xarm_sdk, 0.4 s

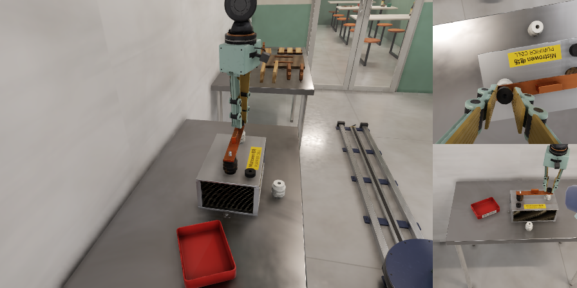R 896 86 205, 0 0 -100, 30 96 0, 30. Camera 771 916 599, 21 -84 -51, -97 -22 -3
arm.set_servo_cartesian([896.5, 86.4, 205.1, 180.0, 0.0, 162.8])
arm.set_gripper_position(143)

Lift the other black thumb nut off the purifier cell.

arm.set_servo_cartesian([896.5, 86.5, 208.2, 180.1, -0.1, 163.2])
arm.set_gripper_position(90)
